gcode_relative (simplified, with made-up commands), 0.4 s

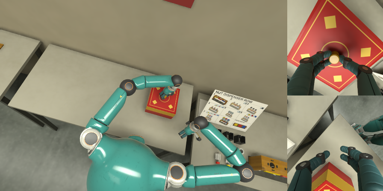R 345 -264 154, -1 0 -100, -82 58 1, 26, tips 0 -22 146, 12 21 147, -12 21 147. L 553 -59 138, 1 4 -100, 68 -73 -2, 15, tips 0 17 145, 12 -16 147, -12 -15 146. Base. Camera -43 37 1208, 44 4 -89, 37 -92 14

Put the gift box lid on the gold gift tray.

T1 G91 G1 X0.0 Y0.0 Z0.0 A0.0 B0.0 C0.0 S26.2
T2 G91 G1 X0.2 Y-0.1 Z-5.3 A0.0 B0.0 C0.0 S1.8
T2 M100 (thumb) 0.0 26.5 14.7
T2 M100 (index) 0.0 -24.0 10.9
T2 M100 (middle) 0.0 -19.9 9.8
